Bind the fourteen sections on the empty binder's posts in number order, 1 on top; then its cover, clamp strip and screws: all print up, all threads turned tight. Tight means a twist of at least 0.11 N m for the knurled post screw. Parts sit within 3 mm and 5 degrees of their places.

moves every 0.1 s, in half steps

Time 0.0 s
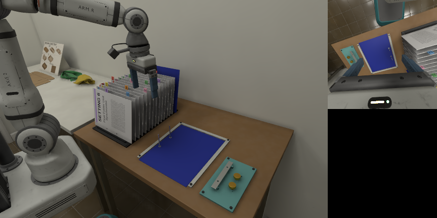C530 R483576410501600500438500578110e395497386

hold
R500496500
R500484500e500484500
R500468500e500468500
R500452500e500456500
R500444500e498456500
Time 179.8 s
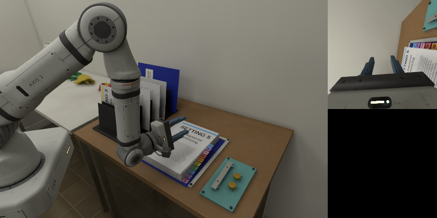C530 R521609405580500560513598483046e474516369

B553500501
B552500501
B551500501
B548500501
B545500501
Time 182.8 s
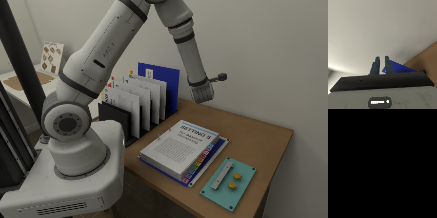C530 R533577470501498600533594502014e497495393

R400464570492446485500
R397468565491446483500
R397474554491446481500
R398480548489446479500
R401490540488448478500
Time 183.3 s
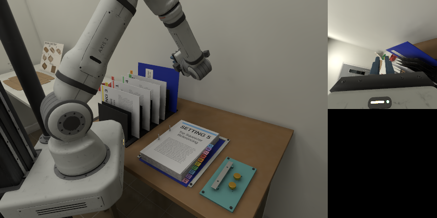C530 R508570486457510590544589511014e487491400

R406496533488450476500
R411504526488450474500
R414508521489452471500
R422516518489452471500
R427520515491454469500
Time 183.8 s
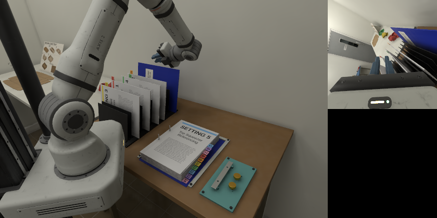C530 R486571493429532563556579524014e479490408

R435526514491454467500
R441530511493456465500
R447534512494458462500
R455536513496458460500
R462536514498460460500
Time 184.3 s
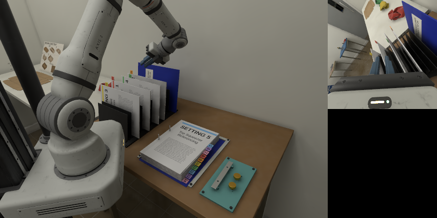C530 R472579496425558531566562543014e472491416

R466536517498460460500
R473536522500462458500
R478534526503462457500
R481532531505464457500
R483526533507466456500
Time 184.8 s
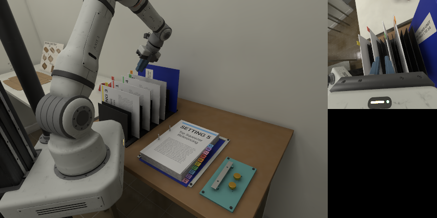C530 R465588502444583510566537565014e463493423

R487520532508474462500
R492512526508482472500
R496506515504490485500
hold
hold
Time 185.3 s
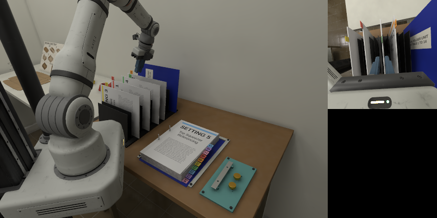C530 R463591508461592506561520576014e457493426

hold
hold
hold
R499520496
R497540492
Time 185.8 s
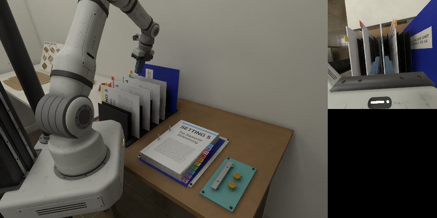C530 R463593507461592507562521576014e458494427

R495556491
R493556491
R493552491
R493546491
R497528496
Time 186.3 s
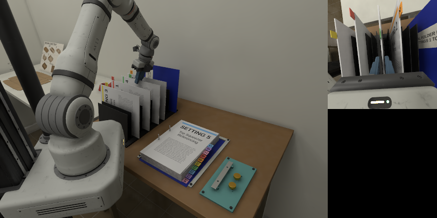C530 R461606505461592506562521576014e459497430

hold
hold
R500500498500500500486
hold
hold
R500498500
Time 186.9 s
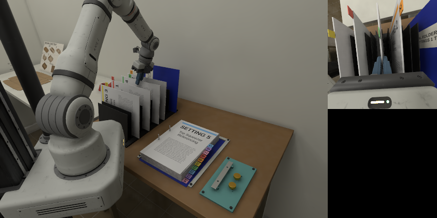C530 R461606505461592507562521576004e459498431

hold
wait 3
R504474501
R512448500
R529420491
R545410479
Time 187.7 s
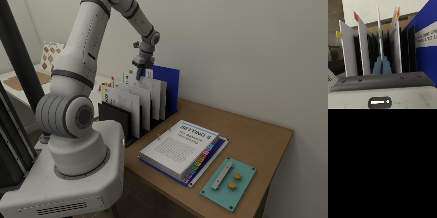C530 R464598505461592506562521576003e459494427

R567422461
R583444445
R591468433
R595478431
R594486429
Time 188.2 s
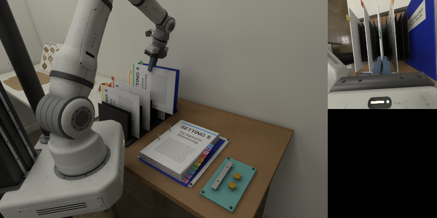C530 R484585491461592507562520576003e465488416

R594486427
R594488427
R594488427
R594486429
R594486429
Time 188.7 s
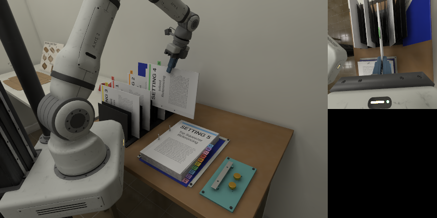C530 R507582473461592507562520576003e474487407

R594486427
R592488427500502502500
R576496430500510510500
R556506433497518519500
R530516443495524523500
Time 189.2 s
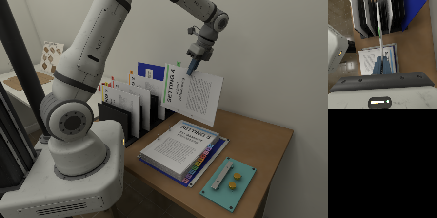C530 R527581455456589509565525572003e485489400

R511520454496528525500
R498524460496530527500
R498524460496530529500
R498524462496530529500
R498524462496530529500
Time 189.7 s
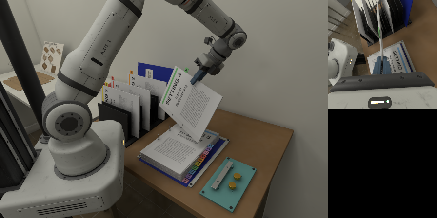C530 R529587444440577520573543553003e494493395

R498524462496530529500
R500526462496528529500
R502526461496528529500
R502528461496530529500
R502528461496530529500
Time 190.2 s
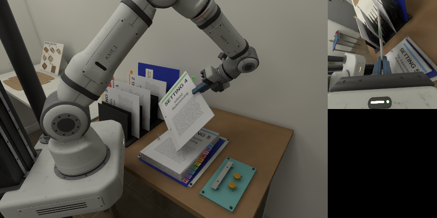C530 R529593434429561535571562533003e503499389

R502530463496530529500
R502532463496528529500
R502532463496528529500
R504532463496530529500
R504534463496530529500
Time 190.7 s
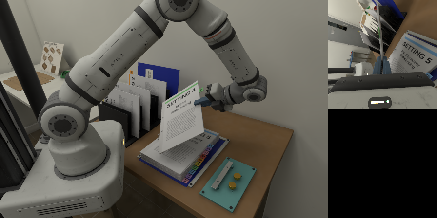C530 R530602425428545553559579514003e512506381

R504536461496530529500
R504536463496528529500
R504536463496530529500
R506538463496530529500
R506538463496530529500
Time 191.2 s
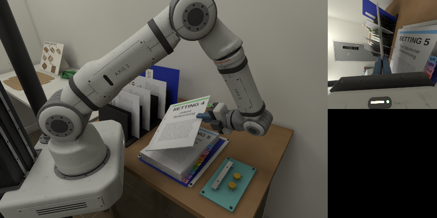C530 R531611416435529570540592498003e520515370

R505540467498528529500
R499548480498526527500
R496554490498526525500
R494550499497522521500
R492538503498516516500
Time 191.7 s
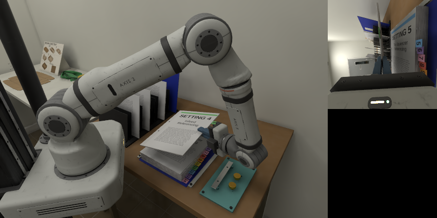C530 R531623411448518583518598490003e527527363

R494522503
R496508503501502504500
hold
hold
hold
R500508500
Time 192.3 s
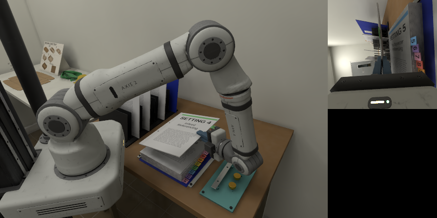C530 R530627412450517585514598489003e528530362

R498518502502500500500
R498526502
R498528502
R498534500
R500538500
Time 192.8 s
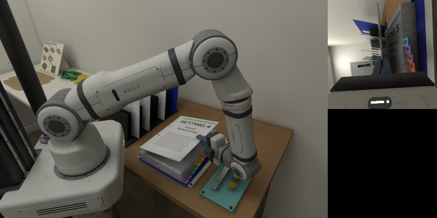C530 R530633412450516585514598489003e530535362

R500526500
hold
hold
hold
R500500500500500500536
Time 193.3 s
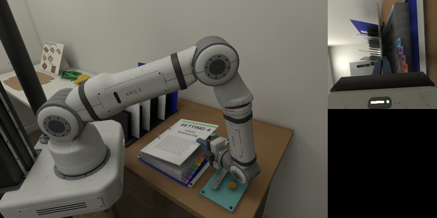C530 R530637412450516585514598489003e531539362

hold
hold
hold
hold
hold
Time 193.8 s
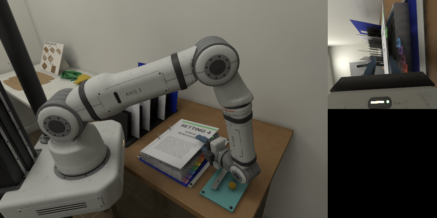C530 R530637412450516585514598489039e531539363

hold
hold
R507498493
R523498480
R536490470
R540476468
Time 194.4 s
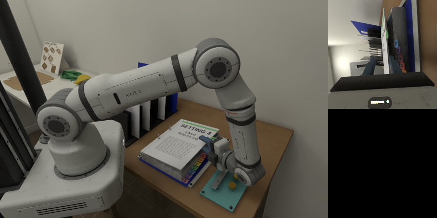C530 R534636409450516585514598489039e531539360

R520452483501494496474
R487432506502488488500
R454426531501480482500
R434438545502474475500
R428452547504470473500
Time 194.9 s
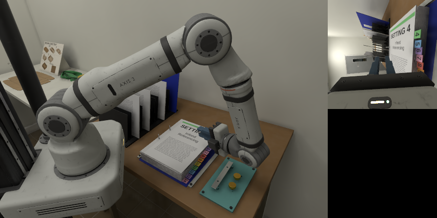C530 R530622412442522579526596493013e525524365

R428460547504468471500
R428458547504468471500
R426458548504470471500
R428458547504470471500
R430460547504470471500
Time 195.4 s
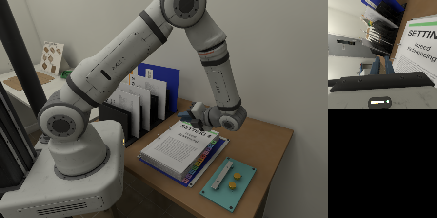C530 R512611424431536563550586505013e513507379

R432460547502468471500
R432460547502470471500
R432458547504470471500
R430458547504470473500
R432460547504470473500
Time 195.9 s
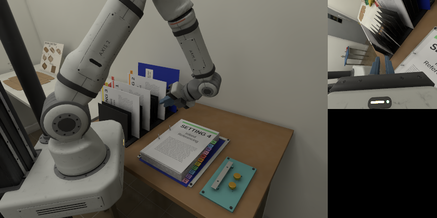C530 R495601436428553544566571523013e493491390

R435460549504470471500
R435460549504470471500
R433462549504470471500
R431468551502470473500
R428474556504470473500
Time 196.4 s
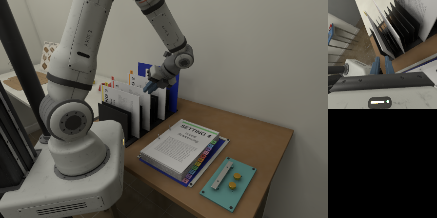C530 R478592449434570527573553543013e471480394

R424482560504470471500
R419490563504470471500
R415498568502470471500
R412506570504470473500
R414510570504472475500
